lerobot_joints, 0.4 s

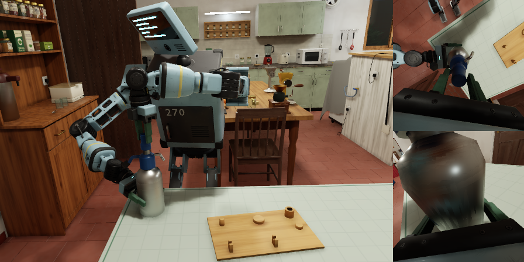R joints 69 46 -79 100 131 -11 101, 503 -61 64, 37 88 -30, 92 -39 0, 96. L joints 123 -2 -85 68 -82 99 -145, 500 -68 295, -1 2 -100, 59 81 0, 42. Torso joints 440. Base. Camera 1352 264 610, -94 -16 -31, -16 99 -4
{"right_j1.pos": 68.6, "right_j2.pos": 45.7, "right_j3.pos": -78.6, "right_j4.pos": 99.7, "right_j5.pos": 131.4, "right_j6.pos": -11.4, "right_j7.pos": 101.4, "right_grip.pos": 87, "left_j1.pos": 123.1, "left_j2.pos": -2.4, "left_j3.pos": -85.3, "left_j4.pos": 68.2, "left_j5.pos": -81.5, "left_j6.pos": 98.8, "left_j7.pos": -144.7, "left_grip.pos": 38, "t1.pos": 440.3, "forward.pos": 0.0, "left.pos": 0.0, "turn_left.pos": 0.0}

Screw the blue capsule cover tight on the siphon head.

{"right_j1.pos": 68.7, "right_j2.pos": 45.7, "right_j3.pos": -78.7, "right_j4.pos": 99.8, "right_j5.pos": 131.4, "right_j6.pos": -11.4, "right_j7.pos": 101.5, "right_grip.pos": 73, "left_j1.pos": 124.2, "left_j2.pos": -2.0, "left_j3.pos": -86.9, "left_j4.pos": 68.9, "left_j5.pos": -80.1, "left_j6.pos": 97.3, "left_j7.pos": -94.7, "left_grip.pos": 38, "t1.pos": 440.3, "forward.pos": 0.0, "left.pos": -0.1, "turn_left.pos": 0.0}
